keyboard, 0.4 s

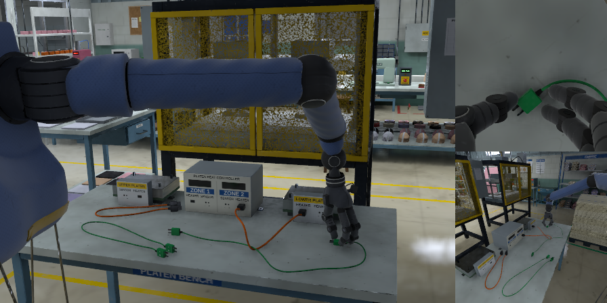R 347 672 1504, 10 99 0, 45 -5 -89, 36, tips 0 -30 177, 15 33 178, -15 25 177. Base. Camera 700, -1 24 97, 100 3 0

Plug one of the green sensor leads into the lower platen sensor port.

> a4 r5 i3 e2 l21 x1 thumb 0 1 0 index 0 -2 0 middle 0 1 1
